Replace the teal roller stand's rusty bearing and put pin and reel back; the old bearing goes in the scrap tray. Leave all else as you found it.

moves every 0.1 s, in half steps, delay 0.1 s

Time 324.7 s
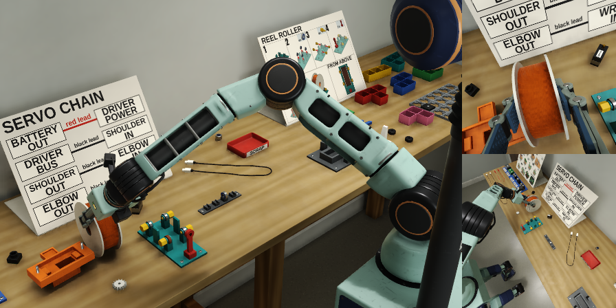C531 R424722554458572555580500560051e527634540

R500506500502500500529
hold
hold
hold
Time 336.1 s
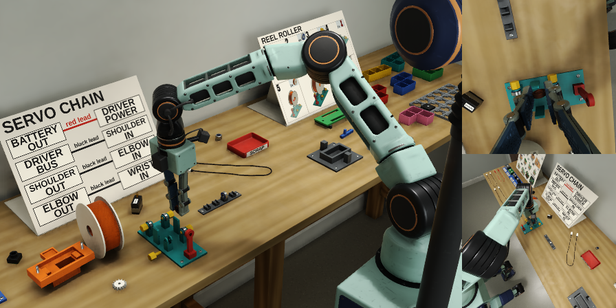C531 R474724576505599511574504433020e553630564

R542502598517484492500
R544502600517484492500
R542502598515484492500
R544504600515484492500
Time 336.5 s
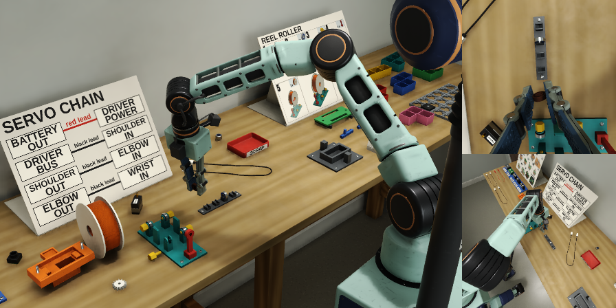C531 R483725595509597522581506441020e558629566

R544504600517484492500e522506515
R542502598517486494500e524508517
R542502600517486494500
R543502602517484492500
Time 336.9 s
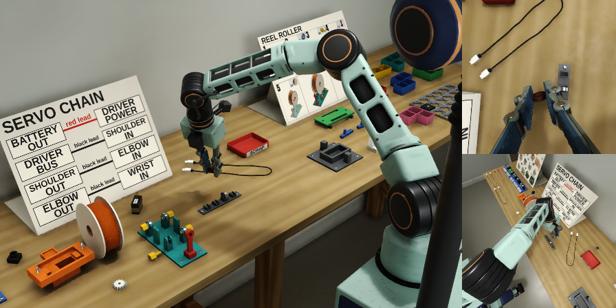C531 R492725617511593534587507452020e563631570

R544504600515482492500
R542504598515484492500
R542502598517484494500
R542502600517484494500
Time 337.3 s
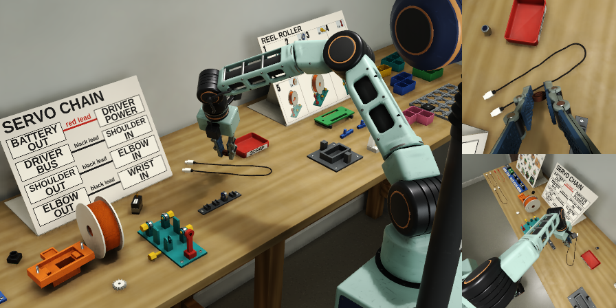C531 R502726640512588546593506464020e567633573

R544502600517484494500
R542504600515484492500
R540508596515484492500e520528521
R532520579517484494500
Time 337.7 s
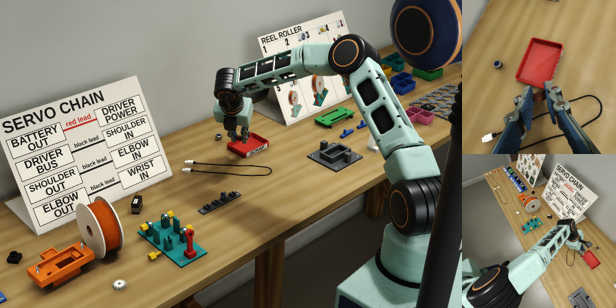C531 R512726662511581557597504476020e571638577

R525532560519484494500
R512532532517486494500
R503526510513488494500
R498514500
